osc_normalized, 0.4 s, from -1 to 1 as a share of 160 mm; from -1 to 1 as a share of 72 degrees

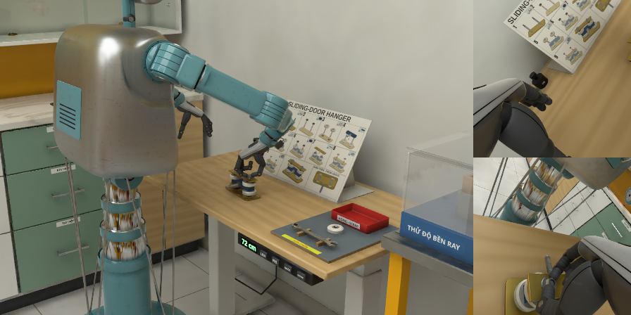R 410 -146 68, 0 0 -100, -69 72 0, 2, tips 19 34 106, 19 58 108, 7 44 67. L 418 199 143, 0 0 -100, -93 36 0, 96, tips 15 12 123, 21 -106 124, 4 -106 125. Base. Camera -779 -1623 749, 58 76 -31, 79 -61 0

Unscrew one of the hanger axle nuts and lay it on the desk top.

[-0.023, -0.001, 0.002, 0.008, 0.005, 0.650, 1.00, 0.000, 0.000, 0.000, 0.000, 0.000, 0.000, 0.000, 0.000, 0.000, 0.000, 0.000, 0.000, 0.000, 0.000, 0.000, -1.00, 0.000, 0.000, 0.000, 0.000, 0.000, 0.000, 0.000, 0.000, 0.000, 0.000, 0.000, 0.000]
